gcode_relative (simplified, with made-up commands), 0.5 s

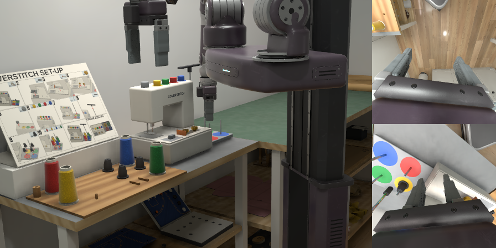R 2 -543 130, 2 -1 -100, 20 98 0, 41. L 373 181 433, 0 0 -100, -40 92 0, 94. Base. Camera 582 1254 537, -26 -94 -23, -96 27 -3

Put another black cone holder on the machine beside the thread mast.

T1 G91 G1 X89.3 Y75.2 Z6.8 A0.2 B0.3 C-6.9 S41.1
T2 G91 G1 X0.4 Y0.0 Z-0.1
